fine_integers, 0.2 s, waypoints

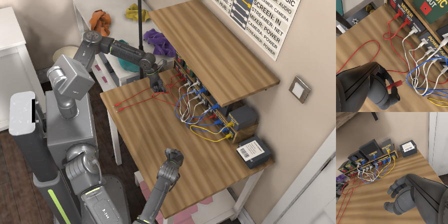R 428 -124 185, -21 86 -47, 91 0 -41, 18, tips 12 24 105, 20 55 105, 5 54 106, -8 34 56, -18 33 50. L 507 265 118, 33 -81 -48, -2 -52 85, 2, tips 15 -27 91, 16 -46 92, 6 -38 53, -8 -36 47, -18 -35 43. Base. Camera 185 -823 1395, 19 59 -78, 97 -25 4
42825,-12447,18492,-16531,-12994,-5195,1815,1238,2373,10468,1976,5461,10511,489,5434,10564,-829,3424,5559,-1758,3313,5014,50668,26516,11778,20906,1771,3724,182,1547,-2740,9080,1553,-4592,9183,580,-3772,5297,-819,-3607,4680,-1842,-3532,4274,0,0,0

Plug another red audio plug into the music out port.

42815,-12462,18495,-16532,-12996,-5196,1805,1229,2381,10467,1978,5464,10509,487,5371,10567,-831,3423,5557,-1734,3316,5028,51986,27085,12186,20118,4072,4707,4,1629,-3260,8872,1706,-4084,8899,581,-3726,5313,-825,-3589,4675,-1801,-3459,4286,19,9,-2
